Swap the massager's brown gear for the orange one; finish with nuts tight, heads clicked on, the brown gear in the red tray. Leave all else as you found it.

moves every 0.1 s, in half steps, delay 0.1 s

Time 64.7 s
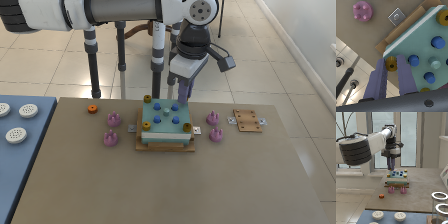C544 R521606372500600500453500412016e433562386

R508476504500526500500
R516470510500552500500
R531478521500578500500
R542492528500596500500
R546502529502606499500
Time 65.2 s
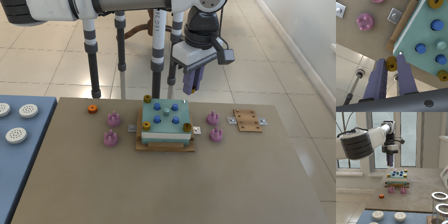C544 R526601375500600499421499439016e436558385

R543506529502608499500
R536512524501610502500
R530518519501610502500
R523528515500610500500e519500497
R516538510500608500500
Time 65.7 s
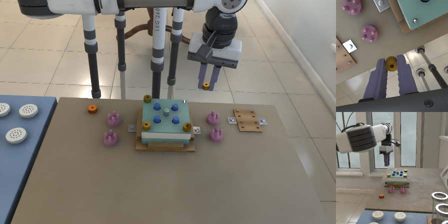C544 R535604381499600500405499532016e445553384

R511548507500608500500
R505552503500610500500
R500554500500608500500
R499552498500600500500
R500544500500570500500
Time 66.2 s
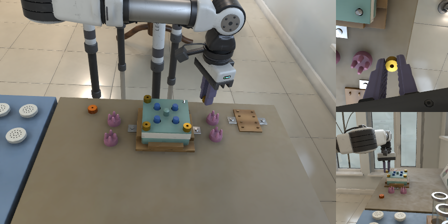C544 R537617382500600500472500596016e447555384

R501532502500538500500
R500516500
hold
R500502500500500500500
hold
R500502500500500500511
hold
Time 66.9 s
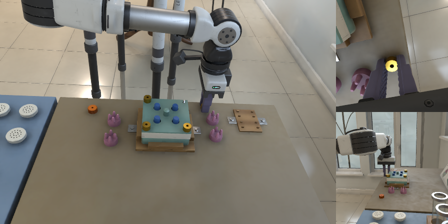C544 R537623382500600500497500600016e447557383

hold
hold
hold
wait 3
R500486500
R500468500500508500500
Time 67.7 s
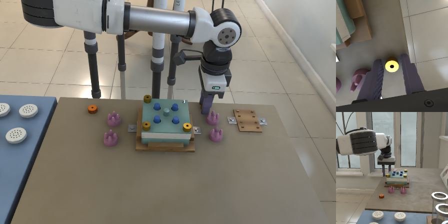C544 R537623382500600500497500600027e447557383

R500450500500544500500
R499442498500584500500
R497440497501606502500
R495444491501610502500e495460510
R492454481501610502500
